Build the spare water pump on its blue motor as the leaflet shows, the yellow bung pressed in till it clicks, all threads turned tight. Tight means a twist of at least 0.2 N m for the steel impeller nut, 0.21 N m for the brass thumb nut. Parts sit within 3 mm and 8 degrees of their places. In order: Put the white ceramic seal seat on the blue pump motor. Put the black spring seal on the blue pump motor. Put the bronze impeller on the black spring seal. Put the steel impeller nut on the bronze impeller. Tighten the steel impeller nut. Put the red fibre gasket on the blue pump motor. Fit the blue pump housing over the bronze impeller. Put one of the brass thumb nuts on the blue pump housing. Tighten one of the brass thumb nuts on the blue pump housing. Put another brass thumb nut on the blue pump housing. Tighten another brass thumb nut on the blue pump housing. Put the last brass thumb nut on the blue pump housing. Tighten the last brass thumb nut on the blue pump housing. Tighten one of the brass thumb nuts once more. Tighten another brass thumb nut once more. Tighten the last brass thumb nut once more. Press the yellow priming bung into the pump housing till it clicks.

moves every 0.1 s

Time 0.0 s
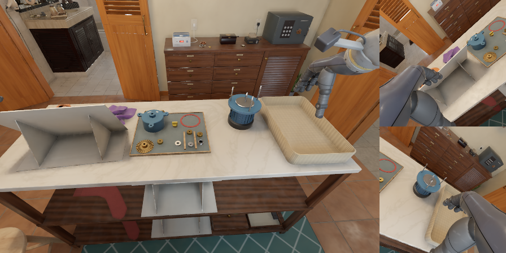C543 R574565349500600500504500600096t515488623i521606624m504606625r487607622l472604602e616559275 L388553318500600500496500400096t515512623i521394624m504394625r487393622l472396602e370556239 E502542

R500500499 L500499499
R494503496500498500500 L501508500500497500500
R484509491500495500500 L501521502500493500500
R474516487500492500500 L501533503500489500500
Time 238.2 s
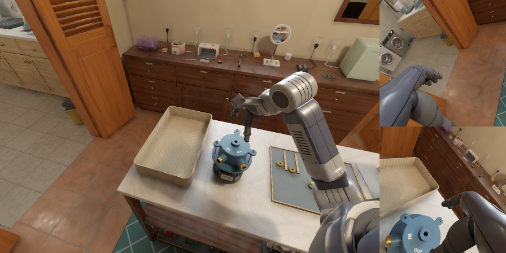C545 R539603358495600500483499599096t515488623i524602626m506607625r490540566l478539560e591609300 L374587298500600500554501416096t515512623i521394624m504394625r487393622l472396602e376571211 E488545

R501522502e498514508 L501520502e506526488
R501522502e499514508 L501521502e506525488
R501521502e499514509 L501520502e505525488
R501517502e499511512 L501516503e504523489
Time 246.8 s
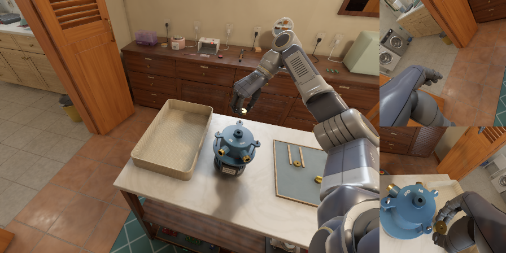C545 R545601375500600500407500462020t515527624i524560626m506563625r490543556l478542551e587575322 L374585297500600500554501416096t515512623i521394624m504394625r487393622l472396602e375571211 E488545

hold
R500503503
R500508500
R500513498
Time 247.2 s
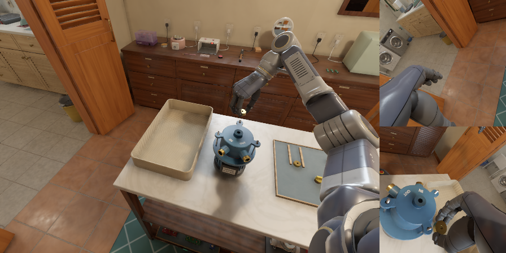C545 R544603374500600500407500462020t515527624i524560626m506563625r490543556l478542551e587577322 L373585297500600500554500416096t515512623i521394624m504394625r487393622l472396602e376571211 E488545

R500514499
R500512501500499500500
R501509503
R501508504
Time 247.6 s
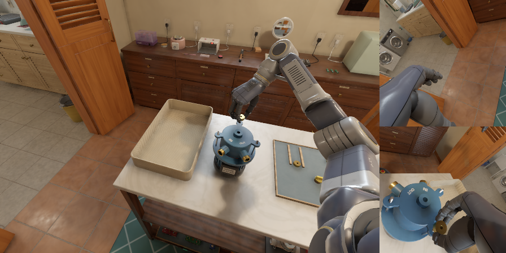C545 R544607373500600500408500462020t515527624i524560626m506563625r490543556l478542551e588580321 L373585297500600500554501416096t515512623i521394624m504394625r487393622l472396602e375571211 E488545

R501508503
R501508503
R501507503
R501507504
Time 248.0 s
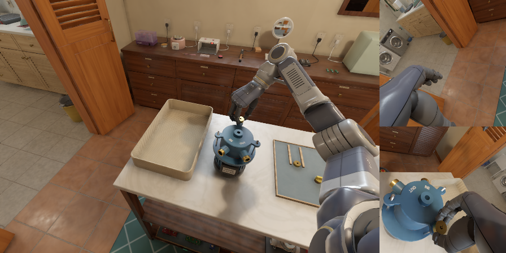C545 R544610373500600500408500462020t515527624i524560626m506563625r490543556l478542551e588581320 L373585297500600500554501416096t515512623i521394624m504394625r487393622l472396602e376571211 E488545

hold
hold
hold
hold
hold
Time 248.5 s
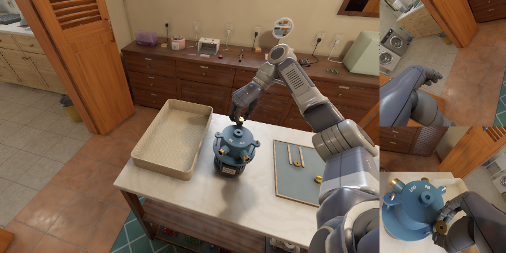C545 R544610373500600500408500462020t516527624i524560626m506563625r490543556l478542551e588581320 L373585298500600500554501416096t515512623i521394624m504394625r487393622l472396602e376571211 E488545

R501503504500504500500
R501503503500522500500e520510483
R501503503499542500500t499512497i499496499
R501503503499551500500
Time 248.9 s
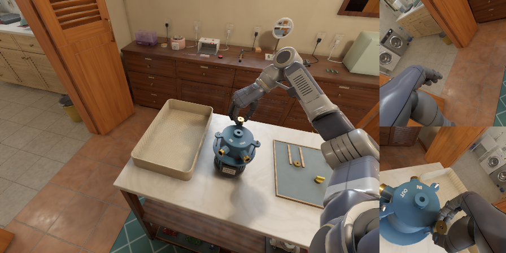C545 R544610373501600500400501493020t515527624i524560626m506563625r490543556l478542551e594586314 L374586298500600500554500416096t515512623i521394624m504394625r487393622l472396602e376571211 E488545

R501503503500552500500e526521465
R501503504501553500500
R501503504500553501500
R501503503500552501500
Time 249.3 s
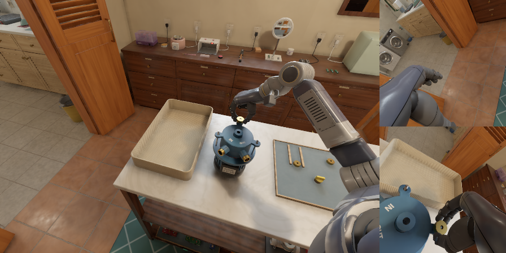C545 R544610374501600499425501566020t514527624i524561626m506563625r490543556l478542551e602594302 L373585298500600500554501416096t515512623i521394624m504394625r487393622l472396602e376571211 E488545

R501503503500552500500e505499494
R501503503501553500500
R501503503501553500500t502511497m500492497
R502503503500552500500e483489527
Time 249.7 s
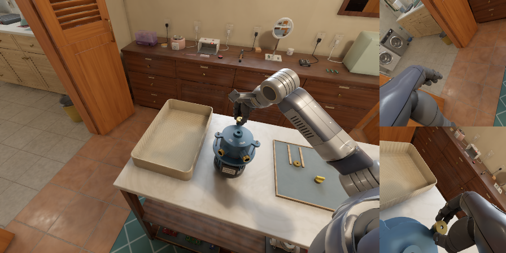C545 R544610374500600500493500600020t513527624i523560626m506563625r490543556l478542551e601595303 L373586298500600500554501416096t515512623i521394624m504394625r487393622l472396602e375571211 E488545

R502503503500552500500
R502503503500553500500e467487537
R501503502499552500500e466480537
R500504502499548499500e478452535
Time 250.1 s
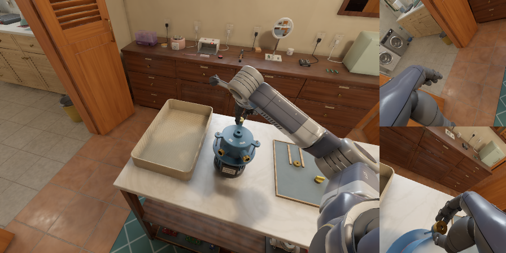C545 R544610375499600500566501576020t514527624i523560626m506563625r490543556l478542551e590590316 L373585298500600500554501416096t515512623i521394624m504394625r487393622l472396602e376571211 E488545

R500504502499544499500e484428531
R501503501499533499500t502505499i500498499m500496499e484436522
R501502500499516500500t501500500i500501500m500499500e490465510
R500503500t500498500i500501500m500501500
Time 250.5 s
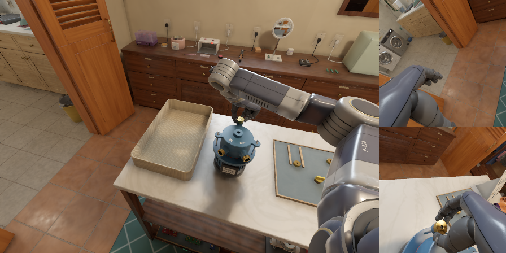C545 R544610374500600500593500538021t514527624i524562626m506564625r490543556l478542551e586568324 L374586298500600500554501416096t515512623i521394624m504394625r487393622l472396602e376571211 E488545

Rt500497500i499502500m500502500
Rt500496500i499503500m500503500
Rt500496500i500508499m500504499r500499502l500499501
Rt500499500i500508499m500503500r500500504l501497503
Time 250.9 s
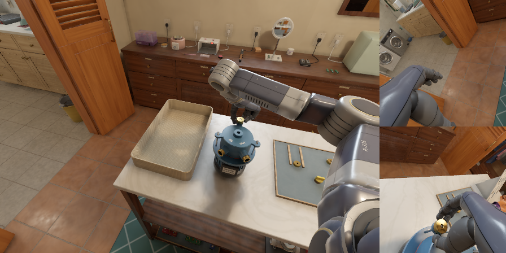C545 R544611374500600500593500537029t514523624i523566626m506568625r490543557l478542551e586568324 L373586297500600500554501416096t515512623i521394624m504394625r487393622l472396602e376571211 E488545

Rr500499503l501497505
R501501502500497500500t501501500i500501500r500498506e500487501
R501501503500478500500r500498505l500500505e513468492
R501501503500459500500r500499505e528464480
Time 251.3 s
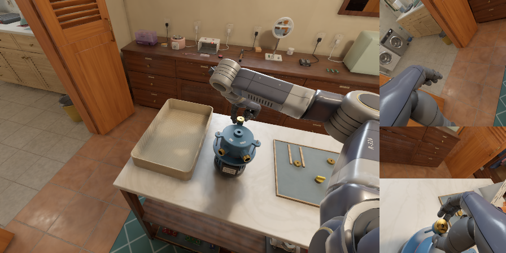C545 R544610374500600500587500550032t515523624i523571625m506570625r490540563l479539557e589562322 L374585297500600500554500416096t515512623i521394624m504394625r487393622l472396602e376571211 E488545

R502502501499450500500i500499500r500500502
R502503500499448501500r500500502l501500501
R501502501500448501500r500500501
R500502502500448501500e530504465
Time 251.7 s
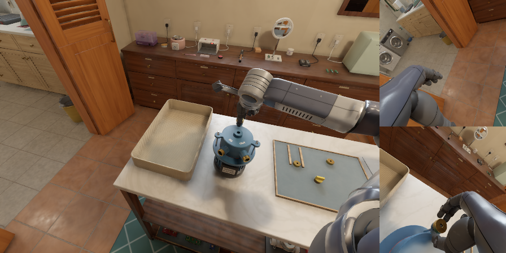C545 R544611374501600499528500596032t515524624i523570625m506570625r490540566l479539559e605561308 L373586298500600500554501416096t515512623i521394624m504394625r487393622l472396602e375571211 E488545

R500502503500452501500
R501501503501456501500
R501501503500458501500
R501501503500458501500
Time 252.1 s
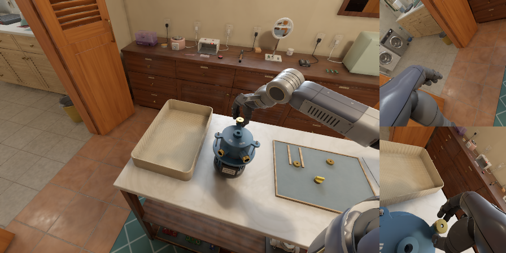C545 R544611374501600499461501592032t515524624i523570625m506570625r490540566l479539559e612567298 L373586298500600500554501416096t515512623i521394624m504394625r487393622l472396602e376572211 E488545

R502501503500458501500
R502501503500457501500
R501501503500455500500e490507514
R501502503500453500500
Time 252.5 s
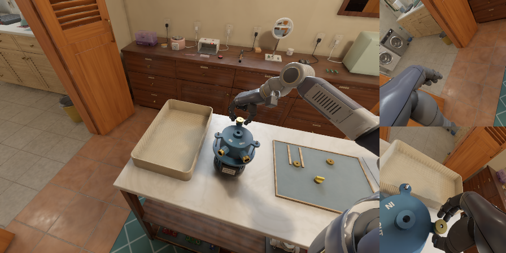C545 R544611374500600499413501549032t515524624i523570625m506570625r490540566l479539559e609575302 L373586298500600500554501416096t515512623i521394624m504394625r487393622l472396602e375571211 E488545

R501501503500450500500e479495527
R501502503500448500500e473486532
R502501503500449500500e469480533
R502501503500464500500
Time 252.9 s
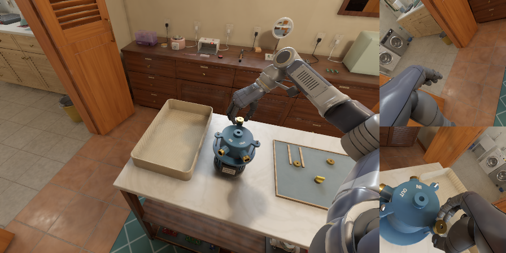C545 R544611373500600500403500475032t515524624i523570625m506570625r490540566l479539559e595572317 L373585297500600500554501416096t515512623i521394624m504394625r487393622l472396602e375571211 E488545

R501501504500485500500
hold
Rm500498500
Rt500504500i500496500m500495500
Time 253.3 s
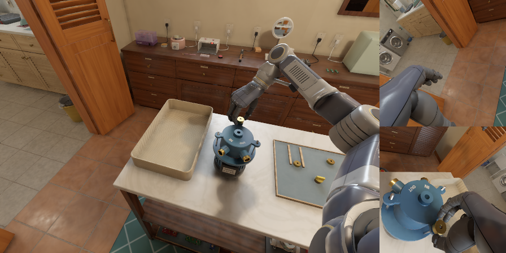C545 R544610374500600500407500462031t515524624i523570625m506569625r490540566l479539559e592571319 L373585297500600500554501416096t515512623i521394624m504394625r487393622l472396602e376571211 E488545

R502503504
Ri500496500m500495500
Rt500503501i500496501m500495500
Rt500498500i500496500m500500499
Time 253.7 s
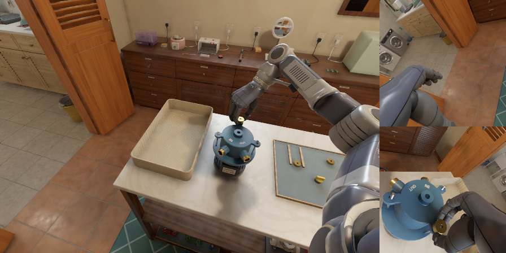C545 R544610374500600500407500462023t515527624i523565626m506564626r490540566l479539559e592571319 L373585297500600500554501416096t515512623i521394624m504394625r487393622l472396602e376571211 E488545

Rt500498500i500495500m500501499
Rt500504499i500498499m500497499
Rt500509499i500496499m500494499r500500498l500500499
Rt501513497i499495498m500493498r500500497l500500497
Rt501510498
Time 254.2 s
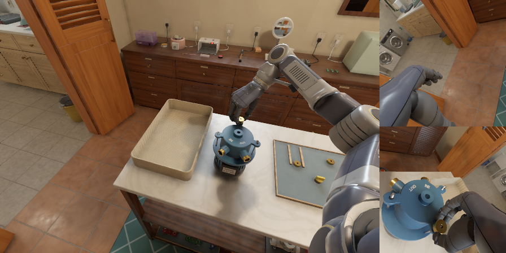C545 R544610374500600500407500462021t515528624i524563625m506564625r490540564l479539558e592571319 L373585297500600500554501416096t515512623i521394624m504394625r487393622l472396602e376571211 E488545

R501502503500515500500r500500497l501500497
R501502503500537500500r500500497e535504470
R502502503500549500500i499495499r500500497l501501498
R502502503500551500500t501511497i499494498m500493498r500500497l500500498e537495460
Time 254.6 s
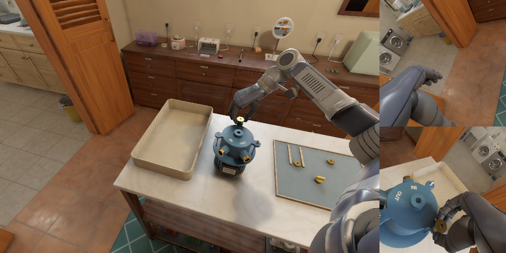C545 R544611374501600500400501507020t515528624i524563625m506564625r491540561l479539555e603573310 L374585297500600500554501416096t515512623i521394624m504394625r487393622l472396602e376571211 E488545

R501502503500550501500t501512497i499493498l500500498
R501502503501548501500m500492497r500501497l500500498
R501502502501545500500e518471476
R501502502500542500500l500501499
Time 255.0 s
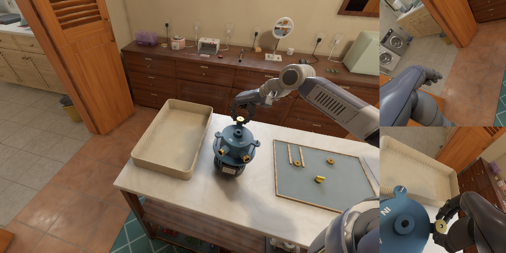C545 R544610374501600500430501571020t515529624i524563625m506563625r491541557l479540552e612568299 L373585298500600500554501416096t515512623i521394624m504394625r487393622l472396602e375571211 E488545

R501502502500540501500r499501499e504470494
R501502502500540501500
R501502502500540500500
R501502502499542500500t502512497r500501499l500501499
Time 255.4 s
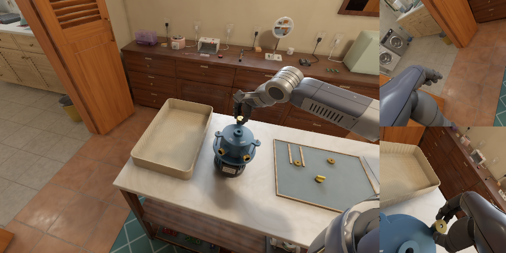C545 R544610374500600500483500598020t515529624i524563625m506563625r490542557l479541552e611558300 L373584298500600500554501416096t515512623i521394624m504394625r487393622l472396602e375570211 E488545

R501502502499546500500
R501502502500550500500e469482535
R501502502500553500500
R501502502499553499500e458491538
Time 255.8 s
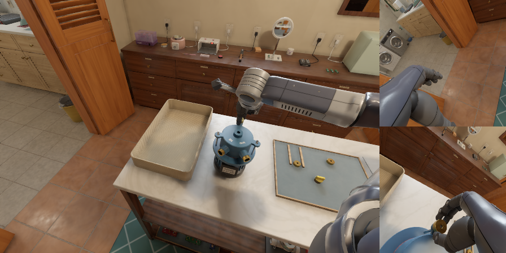C545 R544611374499600500553500585020t515528624i524563625m506563625r490542556l478541551e600555313 L373585298500600500554501416096t515512623i521394624m504394625r487393622l472396602e375571211 E488545

R501502502499552499500e453488535
R500502502499546499500t501508498i499496499m500495498e457479526
R500502502499527500500t500502500i500499500m500499500e472477513
Rt500499500i500501500m500501500
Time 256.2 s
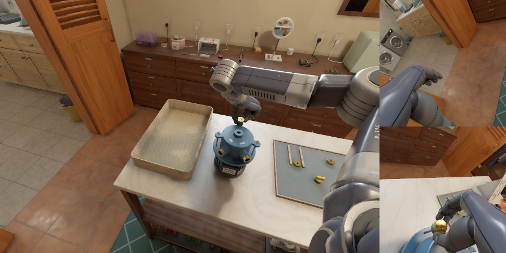C545 R545611374500600500592500538021t514528624i524563625m506564625r490542556l478541551e586550323 L374586297500600500554500416096t515512623i521394624m504394625r487393622l472396602e376571211 E488545

R501502501499501500500t501498500i500503500m500502500
Rt501497500i500504500m500503500
R500502502t501496500i500505500m500505500r500500501l500500501
Ri500504500r500500503l500499503
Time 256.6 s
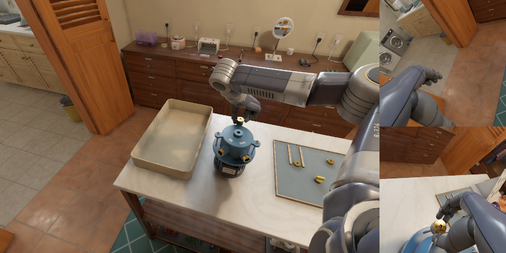C545 R545611374500600500593500537029t515524625i524567625m506568626r490542556l478542551e585549323 L374585297500600500554501416096t515512623i521394624m504394625r487393622l472396602e375571211 E488545

Rt500499500r500499503l501497504
Rr500498507l501498505
Rt500501500i499501500r500499505l500499503
R501502502500494500500l500500502
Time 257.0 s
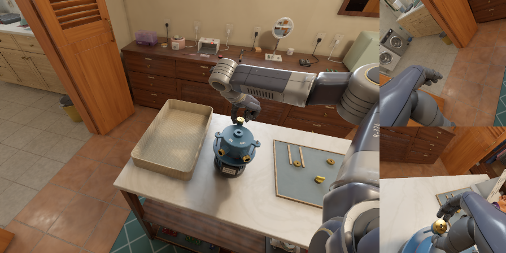C545 R544611374500600500593500537032t515523625i524570625m506570626r490540563l479539556e585549323 L374585297500600500554501416096t515512623i521394624m504394625r487393622l472396602e376571211 E488545

R501502502500474500500r500500502l500500502e515485487
R501502502500456501500r500500502e530490477
R501503501499449501500r500500502l501500502e539504471
R501502501500448501500e540513467
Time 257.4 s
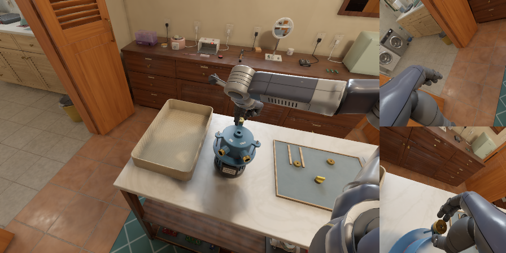C545 R545611374500600499559501581032t515524625i523570625m506570626r490541565l479539558e597550314 L374585297500600500554501416096t515512623i521394624m504394625r487393622l472396602e376571211 E488545

R501502502500448501500
R500502502500450500500
R499502502500454501500e521505472
R500502503500458501500
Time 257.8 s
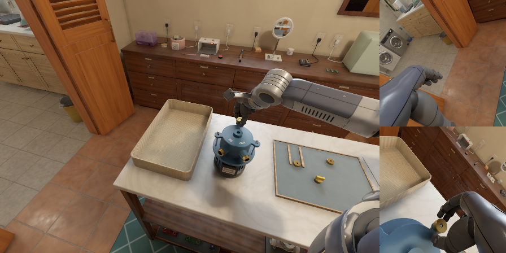C545 R544611374501600499489501599032t515524625i523570625m506570626r490541566l479539559e610557301 L373585298500600500554501416096t515512623i521394624m504394625r487393622l472396602e375571211 E488545

R501501503500460501500
R502501503500461501500
R502501503500461501500
R501502502500460501500e496510506
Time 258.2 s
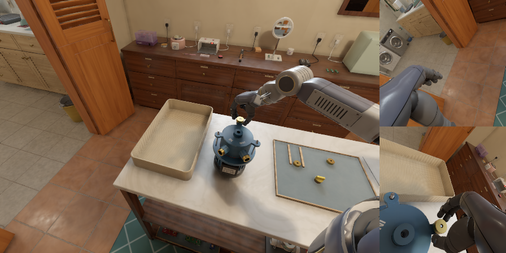C545 R544610374500600499435501576032t515524625i523570625m506570626r490541566l479539559e612566298 L373585298500600500554501416096t515512623i521394624m504394625r487393622l472396602e375571211 E488545

R501502502500458500500
R501501503500455500500e486504520
R501502503500451500500
R502501504500449500500e473494532
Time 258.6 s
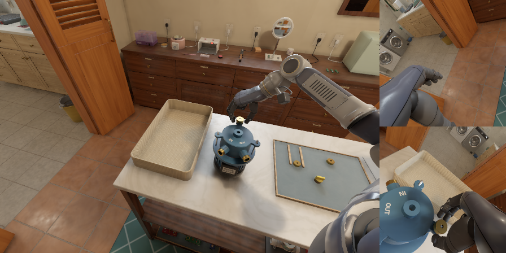C545 R544611374500600500402500518032t515524625i523570625m506570626r490541566l479539559e605571308 L373585298500600500554501416096t515512623i521394624m504394625r487393622l472396602e375571211 E488545

R502502504500448500500e467489534
R501501504500459500500e472488525
R501501504500480500500
R502502503
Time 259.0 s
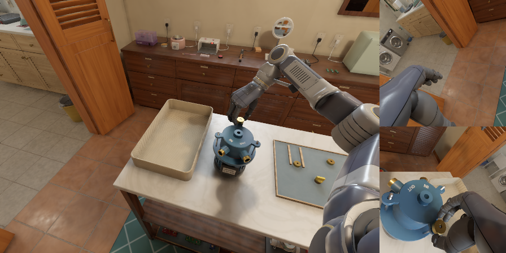C545 R544611374499600500407499462032t515524625i523570625m506570626r490541566l479539559e593569319 L373586297500600500554500416096t515512623i521394624m504394625r487393622l472396602e376571210 E488545

hold
Rt500506500i500495500m500494500
hold
Rt500505500i500495500m500494500
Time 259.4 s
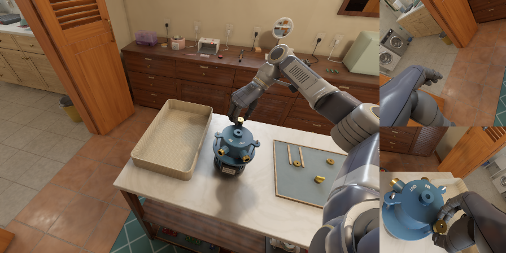C545 R544611374500600500408500462024t515527625i523566625m506566626r490541566l479539559e592569319 L373585297500600500554501416096t515512623i521394624m504394625r487393622l472396602e375571211 E488545

Rt500500499i500495500m500499500
Ri500495500
Rt500505499i500499500m500497499
Rt500511498i500498499m500495498r500500498l500500499
Rt500510498r500500497l500500497
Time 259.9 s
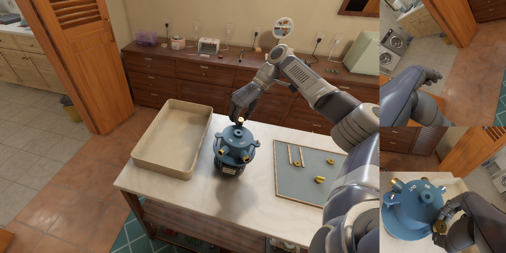C545 R544611374500600500408500462022t515527624i524564626m506564626r490541565l479539559e592569319 L373586297500600500554501416096t515512623i521394624m504394625r487393622l472396602e376571211 E488545

R501502503500512500500t500510498i499497499
R501502503500533499500i499496499m500495498r500500497l501501497
R501502503500547500500t501510498r500500497e541500461
R502502502500551501500t502511497i499495498r500500497l501501498
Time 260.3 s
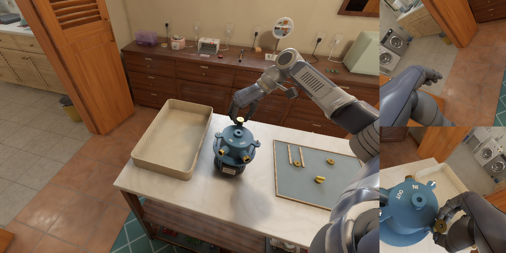C545 R544611374501600500400501503021t515528624i524564626m506563625r490541561l479540555e602571310 L373585297500600500554500416096t515512623i521394624m504394625r487393622l472396602e376571211 E488545

R501502502500550501500m500495498r500500497l500500498e531488463
R501502503500546500500t503512497i499494498m499493498l500500498e525473468
R501502503500543500500t503513497r500501497l500500498e517460476
R501502502500541501500l500501498
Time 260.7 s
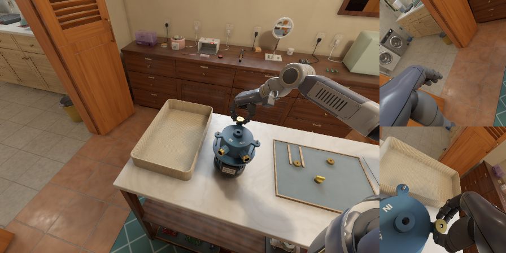C545 R544610374501600500426501568020t515529624i524564625m506563625r490541558l479540553e612563299 L373585298500600500554500416096t515512623i521394624m504394625r487393622l472396602e375571211 E488545

R501502502500538501500
R501502503500537500500i499493498r499501499l500501499
R501502503500538500500e494484507
R501502503500539500500e492505514
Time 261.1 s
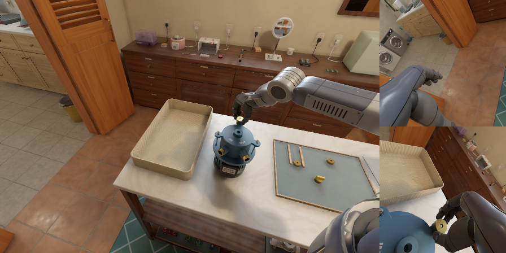C545 R544611374500600500475500597020t515529624i524564625m506563626r490542557l478541551e611554299 L373585298500600500554501416096t515512623i521394624m504394625r487393622l472396602e375571211 E488545

R501502503500543500500
R501502503500548500500
R501502503500551500500
R501502503499553499500e458484539
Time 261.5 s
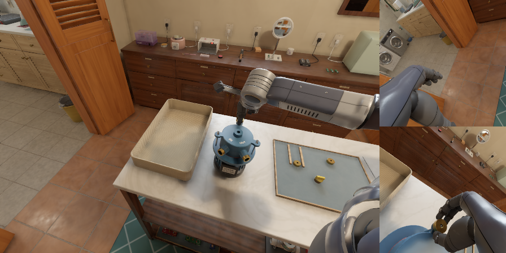C545 R544610374499600500542500591020t515529624i524564625m506563626r490542557l478541551e602554310 L373585298500600500554501416096t515512623i521394624m504394625r487393622l472396602e375571211 E488545

R501502503499553499500e454484537
R501502503499553499500t502512497r500501499l500501500e454487532
R501502502499539499500t501506499i499497499m500497499e464486521
R501502502499518499500t501500500i500501500m500501500r500499500l500499500
